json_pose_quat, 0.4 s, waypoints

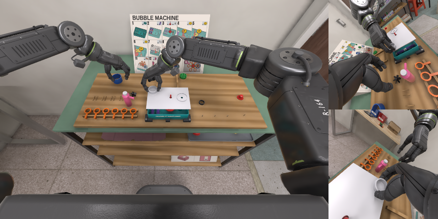R 523 52 120, -11 1 -99, 8 100 0, 32, tips 12 16 105, 20 60 105, 6 61 105, -8 36 47, -18 35 43. L 549 190 160, 0 0 -100, -31 95 0, 42, tips 13 -12 105, 20 -66 105, 6 -67 105, -8 -33 55, -18 -33 50. Base. Head 0 54. Camera 127 1 523, 58 0 -82, 0 -100 0
{"right": {"position": [0.523, 0.052, 0.120], "rotation": [0.057, -0.042, -0.998, -0.003], "gripper": 0.032, "thumb": [0.012, 0.016, 0.105], "index": [0.020, 0.060, 0.105], "middle": [0.006, 0.061, 0.105], "ring": [-0.008, 0.036, 0.047], "little": [-0.018, 0.035, 0.043]}, "left": {"position": [0.549, 0.190, 0.160], "rotation": [0.001, -0.156, 0.988, 0.000], "gripper": 0.042, "thumb": [0.013, -0.012, 0.105], "index": [0.020, -0.066, 0.105], "middle": [0.006, -0.067, 0.105], "ring": [-0.008, -0.033, 0.055], "little": [-0.018, -0.033, 0.050]}, "base": [0.000, 0.000, 0.000], "head": [0.002, 0.951]}

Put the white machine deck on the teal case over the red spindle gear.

{"right": {"position": [0.523, 0.053, 0.113], "rotation": [0.055, -0.043, -0.998, -0.003], "gripper": 0.018, "thumb": [0.016, 0.044, 0.096], "index": [0.018, 0.047, 0.102], "middle": [0.005, 0.048, 0.101]}, "left": {"middle": [0.006, -0.067, 0.106], "ring": [-0.008, -0.034, 0.054], "little": [-0.018, -0.032, 0.050]}, "base": [0.000, 0.000, 0.001]}
